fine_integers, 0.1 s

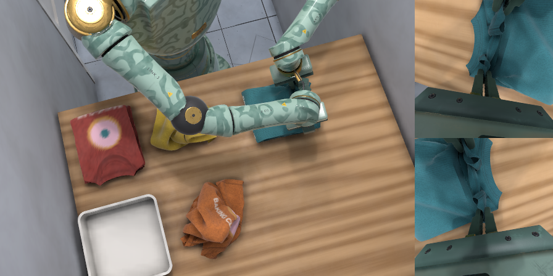R 547 42 43, 9 24 -97, 54 81 25, 7. L 443 109 43, 23 16 -96, -52 -82 -26, 6. Base. Camera 608 -418 1302, -18 17 -97, 72 70 -1
54695,4174,4324,8846,29709,4085,726,44288,10947,4251,-27885,8275,-2517,587,0,0,0

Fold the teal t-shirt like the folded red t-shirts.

54741,4179,4268,8850,29702,4094,672,44187,10948,4197,-27809,8256,-2566,887,1,1,-1
